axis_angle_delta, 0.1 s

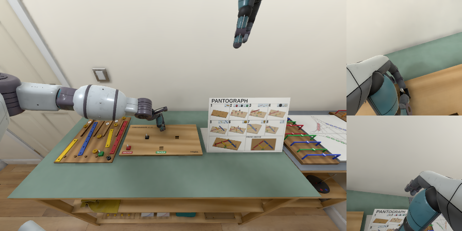R 688 -14 529, 0 0 -100, 99 -11 0, 119, tips 21 -14 152, 30 130 154, 6 130 155. L 693 283 26, 1 -31 -95, -89 -43 14, 7, tips 25 -37 134, 28 -73 136, 9 -56 78. Base. Camera 209 30 571, 73 27 -63, 35 -94 0

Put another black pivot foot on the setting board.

right position: 0.1 0.0 -0.1; rotation: 0.12 -0.28 0.95 0.1; thumb: 0.0 0.0 0.0; index: 0.0 0.0 0.0
left position: 0.1 0.2 -0.4; rotation: -0.91 0.42 0.00 2.8; gripper: 0.0; thumb: 0.2 -1.5 -0.7; index: 0.2 1.4 -0.8; middle: 0.0 0.0 0.0
base: 0.0 0.0 0.0
